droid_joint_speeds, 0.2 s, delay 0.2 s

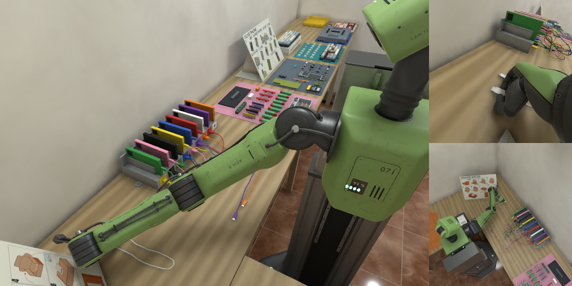R joints 30 44 48 -106 147, 369 -650 -5, 6 -36 -93, -99 -14 -1, 5, tips 18 32 105, 19 60 107, 7 44 73, -10 40 65. Torso joints 663. Base. Camera 624 -93 789, -68 -37 -63, -46 89 -2

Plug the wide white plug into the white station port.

[-0.03, 0.02, 0.10, -0.07, 0.05, 1.00, 0.001, -0.002, 0.005, -0.001, 0.000, 0.007, 0.000, 0.000, -0.014, 0.000, 0.000, -0.009, 0.000, 0.000, 0.000, 0.00]
